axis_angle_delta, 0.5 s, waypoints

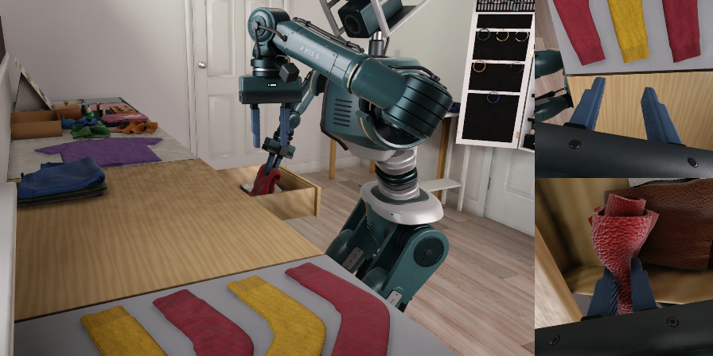R 220 -462 817, 36 10 -93, -89 -25 -38, 14. L 360 327 1125, -1 2 -100, 100 0 -1, 41. Base. Camera 519 1219 1337, -16 -94 -30, -99 17 1

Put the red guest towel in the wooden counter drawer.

right position: -4.0 -1.1 -4.1; rotation: -0.29 0.96 -0.02 8.6; gripper: 0.8
left position: 0.0 0.0 0.0
base: 0.0 0.0 0.0
